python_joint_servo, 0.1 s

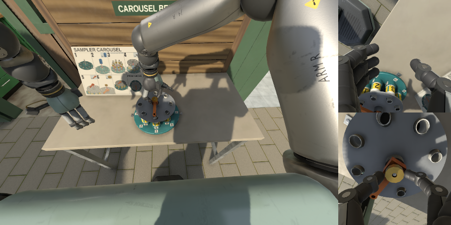R joints 126 -6 -130 86 -48 38 -124, 537 51 150, 0 0 -100, 62 -79 0, 32, tips 0 -26 145, 23 102 129, 0 23 147, -23 102 129. L joints 144 62 -131 128 -83 22 1, 406 339 193, 0 1 -100, 84 55 0, 52, tips 0 36 145, 23 -34 147, 0 -34 146, -23 -34 146. Torso joints 720. Base. Camera 127 -2 587, 58 -3 -81, -6 -100 0
right.servo_j([2.205, -0.109, -2.261, 1.502, -0.837, 0.672, -2.161])
right.gripper.move(0.032)
right.move_thumb(0.000, -0.026, 0.145)
right.move_index(0.023, 0.102, 0.129)
right.move_middle(0.000, 0.023, 0.147)
right.move_ring(-0.023, 0.102, 0.129)
left.servo_j([2.509, 1.090, -2.293, 2.232, -1.454, 0.386, 0.022])
left.gripper.move(0.052)
left.move_thumb(0.000, 0.036, 0.145)
left.move_index(0.023, -0.034, 0.147)
left.move_middle(0.000, -0.034, 0.146)
left.move_ring(-0.023, -0.034, 0.146)
torso.move(0.720)
base.move(0.000, 0.000, 0.000)

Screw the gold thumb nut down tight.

right.servo_j([2.229, -0.125, -2.297, 1.510, -0.780, 0.692, -2.418])
right.gripper.move(0.025)
right.move_thumb(0.000, -0.022, 0.145)
right.move_index(0.023, 0.103, 0.129)
right.move_middle(0.000, 0.019, 0.147)
left.move_thumb(0.000, 0.037, 0.145)
left.move_index(0.023, -0.034, 0.146)
left.move_middle(0.000, -0.034, 0.147)
